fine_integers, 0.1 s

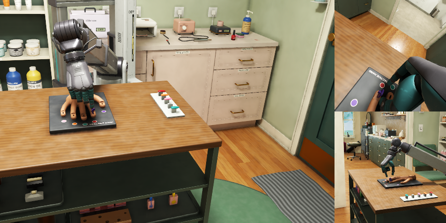R 661 -425 82, -14 24 -96, 92 -33 -21, 13, tips 15 24 122, 16 68 123, 7 36 86, -8 32 78, -18 32 70. Camera 1547 -851 524, -68 59 -44, 63 78 6
66070,-42483,8217,-23577,-16280,-287,1339,1512,2362,12199,1551,6787,12293,663,3615,8647,-832,3164,7785,-1819,3232,6997

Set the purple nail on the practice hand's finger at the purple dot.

66112,-42571,7907,-22605,-15087,-2415,1338,1522,2443,12194,1514,7002,12300,661,3618,8658,-832,3154,7751,-1794,3255,7048
